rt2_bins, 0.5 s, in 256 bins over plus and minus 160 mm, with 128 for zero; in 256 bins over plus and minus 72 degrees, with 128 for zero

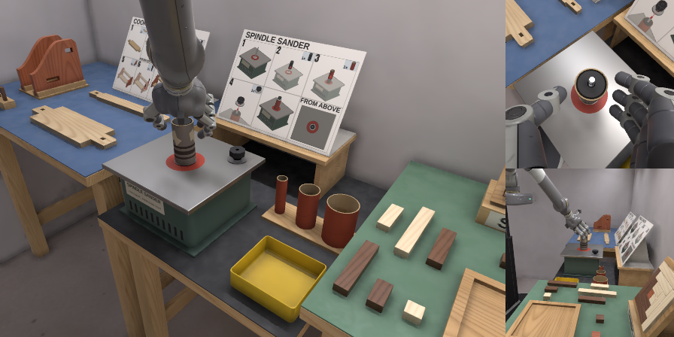R 595 56 1009, 35 53 -78, 83 -55 0, 72, tips 0 -49 176, 30 46 178, 0 47 178, -30 46 178. Camera 129 -654 1399, 60 60 -53, 71 -70 3

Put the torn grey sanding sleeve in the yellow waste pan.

0 135 139 111 128 128 127 133 128 128 128 128 128 128 128 128 128 128 128 128
